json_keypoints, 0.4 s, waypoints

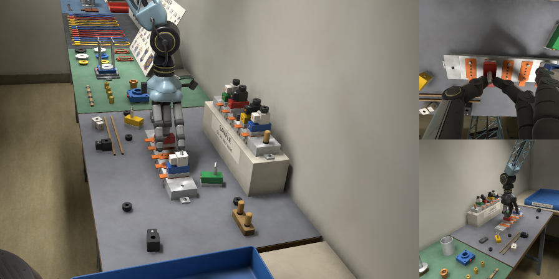R 614 -291 94, 0 -1 -100, -39 -92 1, 7, tips 0 -12 176, 30 104 173, 0 18 178, -30 95 176. Camera -73 -1199 681, 62 63 -47, 74 -66 9
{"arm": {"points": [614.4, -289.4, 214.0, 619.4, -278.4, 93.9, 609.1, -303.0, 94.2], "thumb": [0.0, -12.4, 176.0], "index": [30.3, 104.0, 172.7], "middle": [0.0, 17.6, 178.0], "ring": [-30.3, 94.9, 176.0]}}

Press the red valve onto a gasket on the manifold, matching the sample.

{"arm": {"points": [615.5, -289.1, 199.9, 619.2, -281.0, 79.8, 611.5, -299.4, 80.0], "thumb": [0.0, 14.6, 161.0], "index": [30.3, 104.3, 172.5], "middle": [0.0, -23.2, 154.7], "ring": [-30.3, 95.4, 175.8]}}
